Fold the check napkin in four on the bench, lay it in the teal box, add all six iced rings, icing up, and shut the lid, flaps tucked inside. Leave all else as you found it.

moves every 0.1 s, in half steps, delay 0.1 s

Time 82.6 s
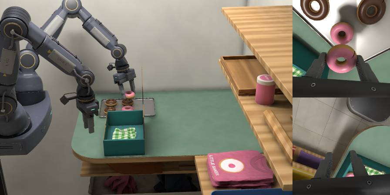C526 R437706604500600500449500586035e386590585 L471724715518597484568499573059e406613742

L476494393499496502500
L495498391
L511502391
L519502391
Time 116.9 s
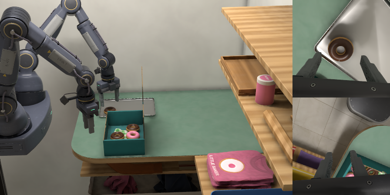C526 R437706604500600500449500586035e386590585 L448734718500600500580500560079e407611736

L496536499500490500497
L496546499500492500500
L497544500
L498534499500500500497
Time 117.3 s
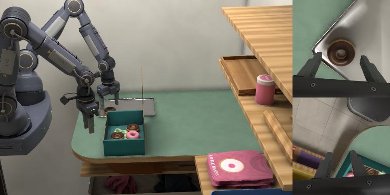C526 R437706604500600500449500586035e386590585 L447741718500600500577500564076e411614735

L498526499
L498514499500500500497
hold
hold
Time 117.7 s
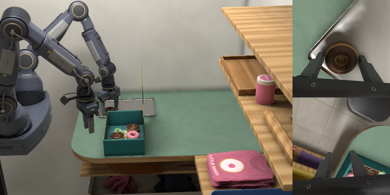C526 R437706604500600500449500586035e386590585 L447747718500600500577500564070e415618734

L497498500500500500497
hold
L498500499500500500497
hold
